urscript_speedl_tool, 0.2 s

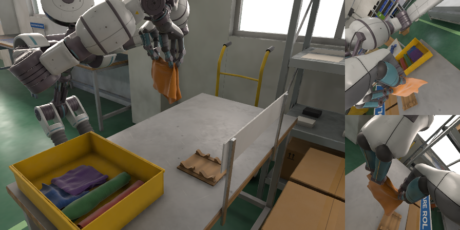R 5 223 972, 10 99 -9, 62 0 78, 0, tips 22 45 154, 30 64 155, 6 63 155. L -72 207 1037, 19 97 -15, 62 0 78, 0, tips 18 -49 154, 26 -66 155, 8 -66 157. Base. Camera 1465, 0 42 91, 100 -1 0

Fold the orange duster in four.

speedl(in_tool([0.000, 0.000, 0.000, 0.00, 0.00, 0.00]), a=5) # right
rq_move(255) # right
set_thumb([0.000, 0.000, 0.000]) # right
set_index([0.000, 0.000, 0.000]) # right
set_middle([0.000, 0.000, 0.000]) # right
speedl(in_tool([0.000, 0.000, 0.000, 0.00, 0.00, 0.00]), a=5) # left
rq_move(255) # left
set_thumb([0.000, 0.000, 0.000]) # left
set_index([0.000, 0.000, 0.000]) # left
set_middle([0.000, 0.000, 0.000]) # left
set_base([0.000, 0.000, 0.00])
